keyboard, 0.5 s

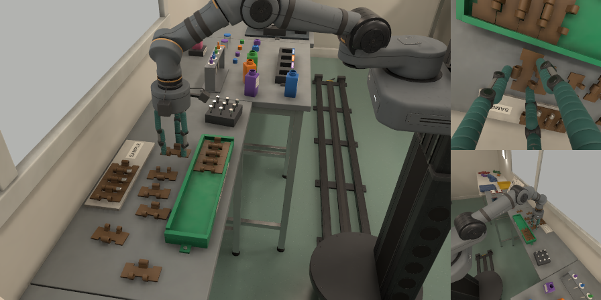R -140 655 907, 0 100 0, 77 0 -63, 50. Base. Camera 721, 0 59 81, 100 0 0

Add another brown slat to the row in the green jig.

> d72 f3 s69 x6
